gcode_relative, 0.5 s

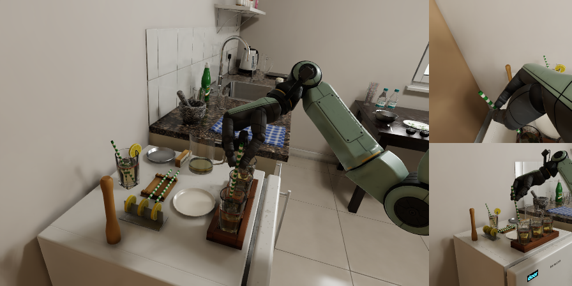R 469 5 262, -8 73 -68, 100 7 -4, 0, tips 18 43 148, 22 65 150, 8 54 77, -14 52 68. Camera 407 459 527, 22 -87 -45, -95 -29 9

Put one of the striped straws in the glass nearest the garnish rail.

G91 G1 X4.7 Y-8.8 Z-32.1 A-1.2 B4.8 C-1.3 S0.3
M100 (middle) 0.0 -1.2 4.5
M100 (ring) 0.0 -1.4 3.4
